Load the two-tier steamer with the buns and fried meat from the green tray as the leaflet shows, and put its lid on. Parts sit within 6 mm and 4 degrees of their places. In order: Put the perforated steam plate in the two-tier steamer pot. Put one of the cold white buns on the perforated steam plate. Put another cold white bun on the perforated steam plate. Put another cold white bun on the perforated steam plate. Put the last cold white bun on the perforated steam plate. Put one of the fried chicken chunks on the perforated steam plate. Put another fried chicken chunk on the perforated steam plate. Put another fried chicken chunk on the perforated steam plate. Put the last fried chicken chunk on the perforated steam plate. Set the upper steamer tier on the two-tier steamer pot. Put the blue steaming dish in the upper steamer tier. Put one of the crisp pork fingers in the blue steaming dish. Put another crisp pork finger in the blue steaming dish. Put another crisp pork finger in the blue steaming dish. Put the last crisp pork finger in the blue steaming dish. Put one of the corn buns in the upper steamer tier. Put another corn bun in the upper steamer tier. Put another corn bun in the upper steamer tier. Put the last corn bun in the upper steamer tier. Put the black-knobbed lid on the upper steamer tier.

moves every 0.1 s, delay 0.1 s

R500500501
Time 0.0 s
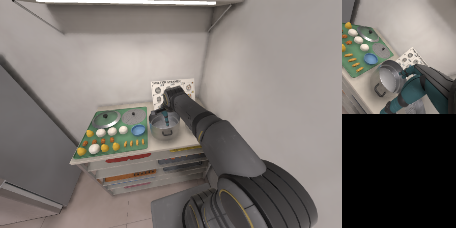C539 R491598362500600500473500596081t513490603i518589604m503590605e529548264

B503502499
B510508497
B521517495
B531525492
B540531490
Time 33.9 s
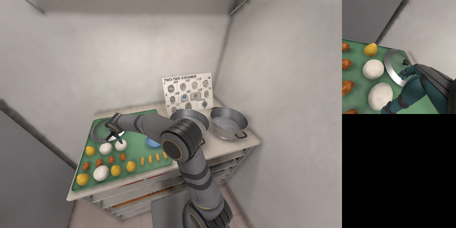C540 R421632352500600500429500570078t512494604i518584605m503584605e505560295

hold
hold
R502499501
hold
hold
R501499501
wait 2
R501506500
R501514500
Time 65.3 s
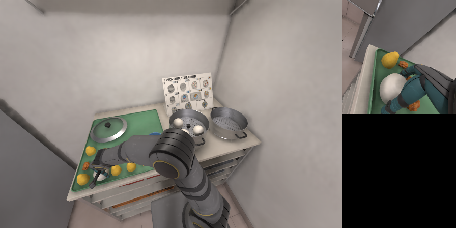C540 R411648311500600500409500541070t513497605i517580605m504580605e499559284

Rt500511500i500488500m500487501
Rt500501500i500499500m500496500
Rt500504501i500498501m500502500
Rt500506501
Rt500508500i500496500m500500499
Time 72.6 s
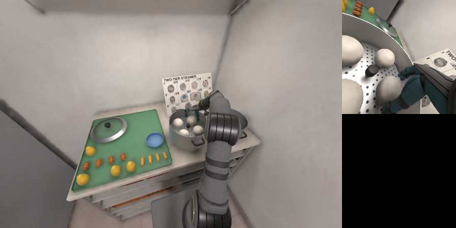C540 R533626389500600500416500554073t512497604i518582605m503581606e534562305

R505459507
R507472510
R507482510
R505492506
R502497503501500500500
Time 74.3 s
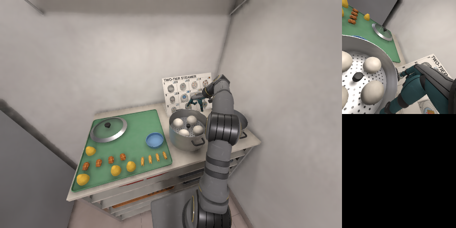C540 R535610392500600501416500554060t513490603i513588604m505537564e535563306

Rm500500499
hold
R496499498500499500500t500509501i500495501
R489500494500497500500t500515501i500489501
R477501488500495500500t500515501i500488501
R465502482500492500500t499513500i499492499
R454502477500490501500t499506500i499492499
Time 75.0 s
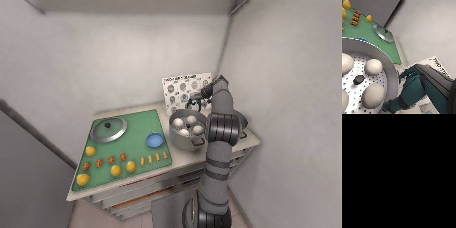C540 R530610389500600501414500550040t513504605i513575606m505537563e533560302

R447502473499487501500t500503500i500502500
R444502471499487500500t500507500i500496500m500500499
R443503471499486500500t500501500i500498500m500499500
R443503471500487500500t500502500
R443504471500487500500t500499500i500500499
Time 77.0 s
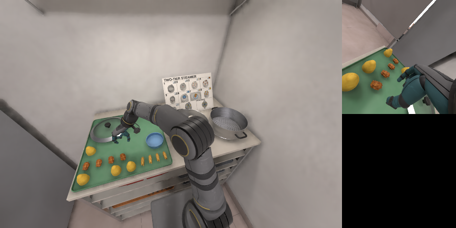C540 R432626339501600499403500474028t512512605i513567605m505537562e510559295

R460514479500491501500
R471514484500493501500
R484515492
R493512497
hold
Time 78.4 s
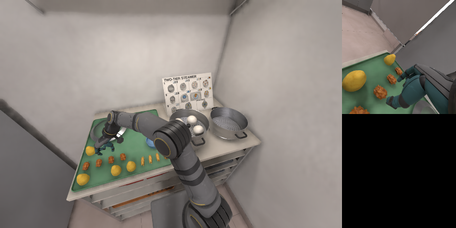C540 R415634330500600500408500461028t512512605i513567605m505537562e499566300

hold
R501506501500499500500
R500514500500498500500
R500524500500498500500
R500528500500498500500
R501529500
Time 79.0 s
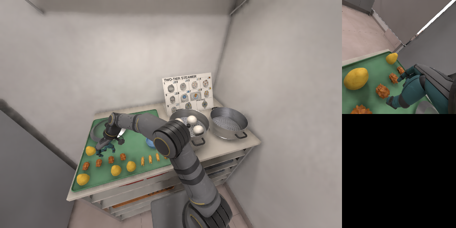C540 R415639330500600500409500459028t512512605i513567605m505537562e498567301

R501527501
R501521500
R501515501
R501507500
hold
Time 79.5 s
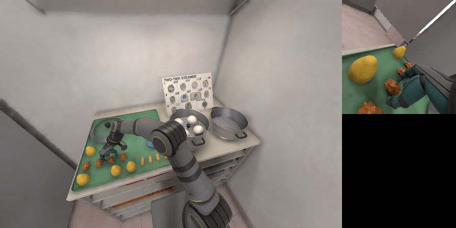C540 R415650330500600499409500458028t512512605i513567605m505537562e496571304

hold
Rt500503500i500497500
Rt500505500i500495500
Ri500495500
Rt500505500i500495500
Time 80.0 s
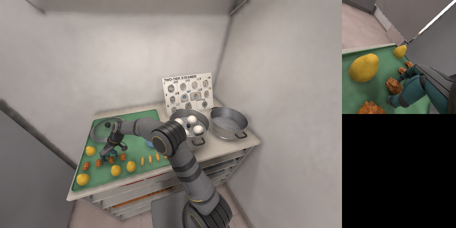C540 R415651330500600500409500458023t512515605i513564605m505537562e496571304

Rt500504500i500495500
Rt500504500i500495500
Rt500504500i500495500
Rt500505500i500495500
Rt500503499i500497499
Rt501505499i501495499m500500497
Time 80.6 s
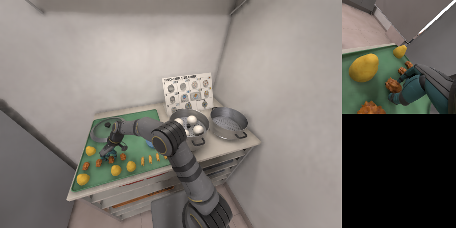C540 R415650330500600500409500458016t512519605i513558606m505537562e496571304

hold
Rt501507499i501493499
Rm500500497
Rt500506499
hold
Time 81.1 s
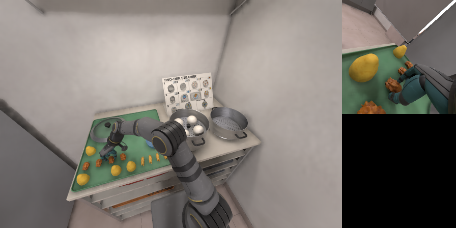C540 R415650330500600500409500458014t513520605i513557606m505537559e496571304

Rm500500498
R501498501
R501490501
R503479502500501500500
R512467505500504501500
R523461509500508500500
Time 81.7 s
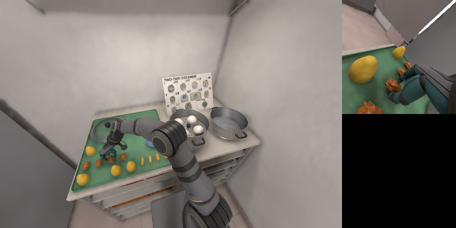C540 R415646330500600500409500459014t513520605i513557606m506537556e498568302

R538463514500514500500
R549469518500518500500
R557475521500520500500
R559478523500521500500
R559479523500521499500
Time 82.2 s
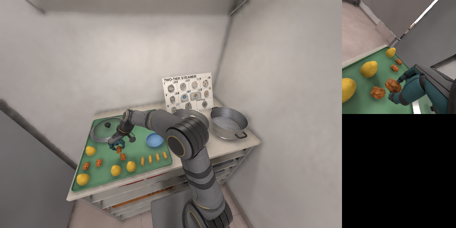C540 R431633336499600500402499479014t513520605i513557606m506537556e510558295

R559479523500522499500
R559478523500522500500
R559478523499522500500
R559478523499521500500
R559479523499521499500
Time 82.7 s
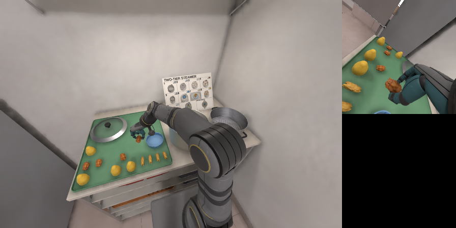C540 R458623347499600501401499513014t513520605i513557606m506537556e521552282

R559480523500522499500
R559482523500522499500
R560484523500522499500
R561487524500522500500
R561490524500522500500
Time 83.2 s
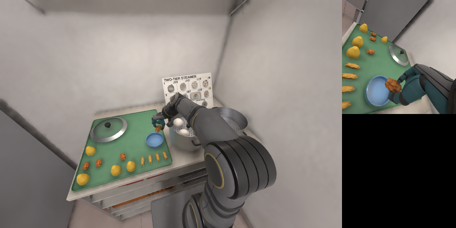C540 R484615357500600500411499545014t513520605i513557606m506537556e526550273

R561493524500523500500
R561495524500523499500
R562497524500523499500
R562499524500523499500
R561500524500523499500
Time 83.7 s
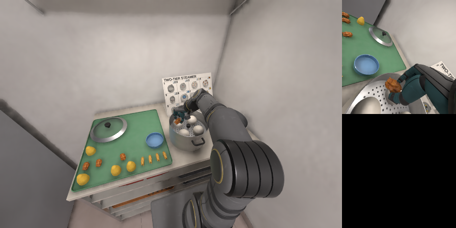C540 R512611367500600500432499573014t513520605i513557606m506537556e528550273

R561501524500522499500
R560503524500522500500
R554514521501520500500
R545526518501517500500
R528535511500511499500
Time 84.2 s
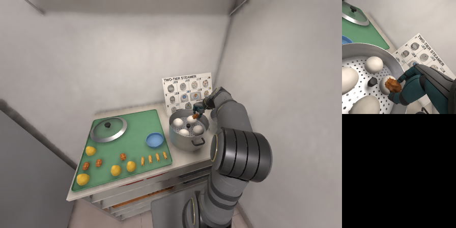C540 R541614378500600500463499593014t513520605i513557606m506537556e531552283

R514537506
R504531502
R500523500
R500512500
hold
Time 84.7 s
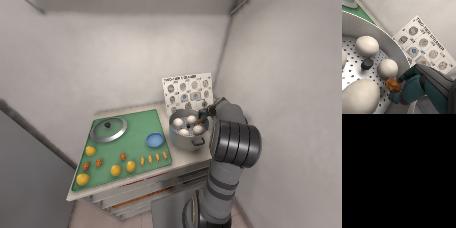C540 R546628380500600500470500595014t513520605i513557606m506537556e531553287

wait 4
R499500501
hold
hold
hold
R501506500500501500500
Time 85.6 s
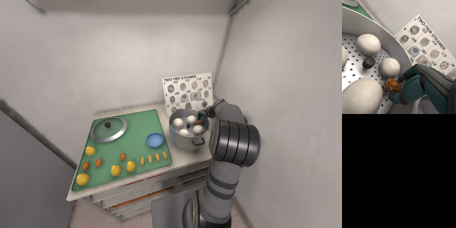C540 R546628380500600500470500595014t513520605i513557606m506537556e531553288

R501513500
R501516500500501500500
R501514500t501505499i500496499
R500509500t500502500i500499500
Rt500499500i500501500
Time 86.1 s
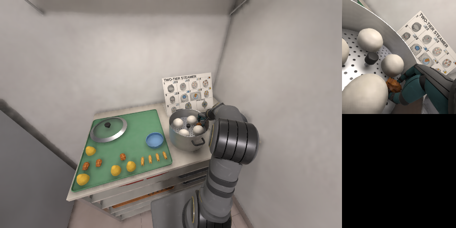C540 R546634380501600500471500596014t513520605i513557606m506537556e532554289

R500501500t500498500i500501500
Rt500498500i500502500
Rt500497500i500502500
Rt500496500i500503500
Rt500498500i500503500m500500501
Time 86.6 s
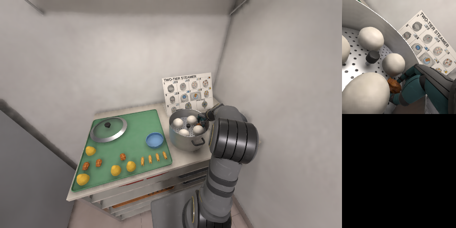C540 R546634380501600500471500596019t512517605i513560606m506537556e532554289

Rm500500503
Rm500500505
Rt500501500
Rm500500503
hold
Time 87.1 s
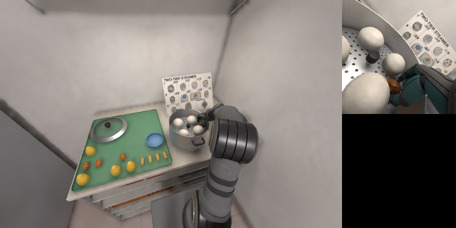C540 R546634380501600500471500596021t512516605i513562606m506537561e532554289

hold
R500490501m500500501
R500479501
R499463500
R495454498500499500500t500498500i500501500
R482453493500495500500t500495500i500505500
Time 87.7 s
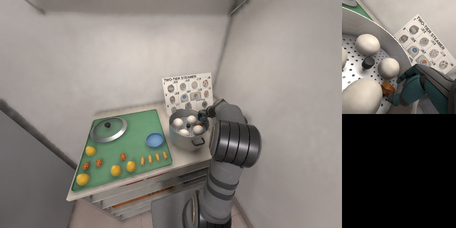C540 R546626380501600500471500596021t512517605i513562606m506537562e531553287

R466460487500490500500
R452475482500485500500
R443488478500483501500
R440497477499482501500
R439500477499481501500
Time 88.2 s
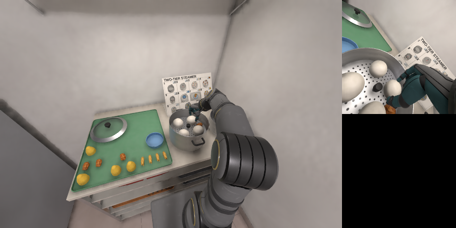C540 R528613373500600501454499589028t512512605i513567606m506537562e529551276

R439500477499481500500
R439501477500481500500
R439501476500481500500
R439502477500481501500
R439504477499481501500
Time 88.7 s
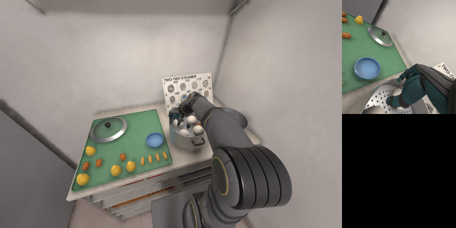C540 R498613361500600501428500569028t512512605i513567606m506537562e528550269

R439506477499482501500
R440508477499482500500
R440509477500482500500
R440510477500481500500
R440511477500481501500
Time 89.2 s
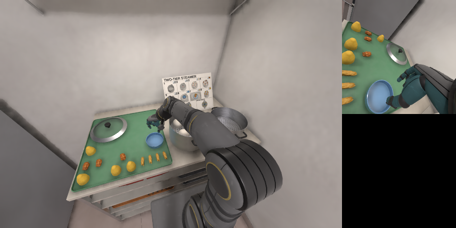C540 R473616352501600500413500549028t512512605i513567606m506537562e526550271

R440511477500482501500
R440511477500482501500
R441512477500482501500
R441512478500482501500
R441512478500482501500
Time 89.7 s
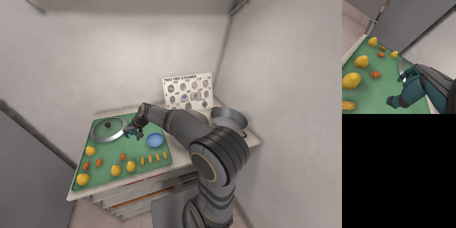C540 R446621341500600500402500522028t512512605i513567606m506537562e520551279

R440512477500481500500
R440512477500481500500
R441512477500482501500
R442512478499483501500
R445511479500483501500
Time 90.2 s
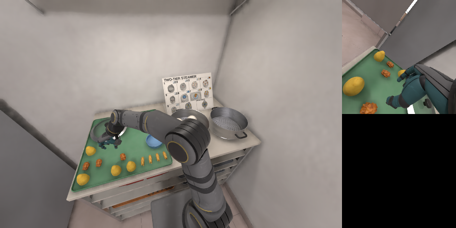C540 R419627331501600500400501493028t512512605i513567606m506537562e508558292

R452512482500485501500
R462512486500488501500
R477513492500493501500
R489513496
hold
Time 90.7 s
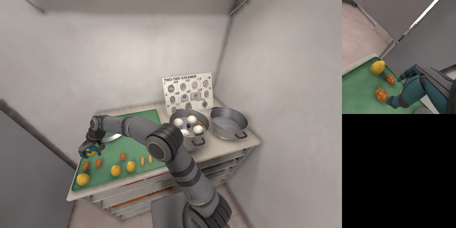C540 R401633324500600500403500474028t512512605i513567606m506537562e494569299

R500504500
hold
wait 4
R502499500
hold
R502498501
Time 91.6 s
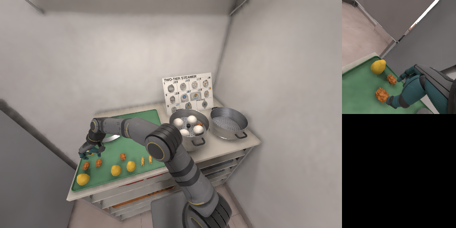C540 R400635324500600500403500474028t512512605i513567606m506537562e493570299

hold
R501499501
hold
hold
R501506500e497501498
R501514500
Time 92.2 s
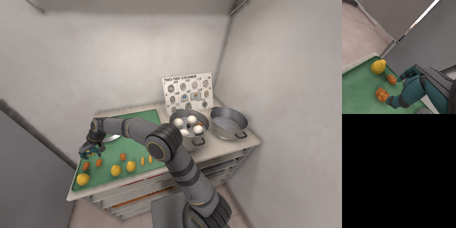C540 R400634324500600500403500474028t512512605i513567606m506537562e493570299

R501523500
R501528501
R501529501500499500500
R501527501
R501521500
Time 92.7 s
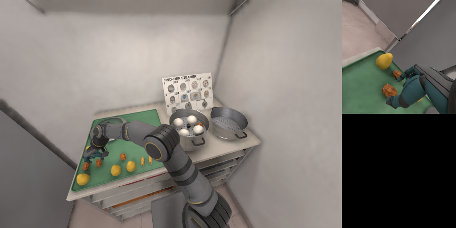C540 R400645324500600500404500474028t512512605i513567606m506537562e492572301

R501514500
R501507500
hold
hold
Rt500504500i500497500
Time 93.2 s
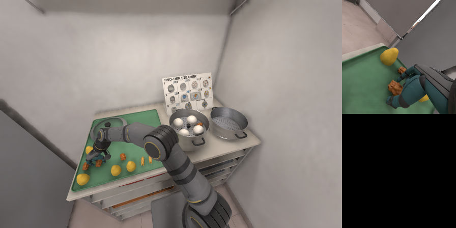C540 R400651324500600500404500473028t512512605i513567606m506537562e491574302

Rt500507500i500495500
Ri500495500
Rt500505500i500493500
Rt500505500i500493500
Rt500505500i500493500
Rt500501499i500496499
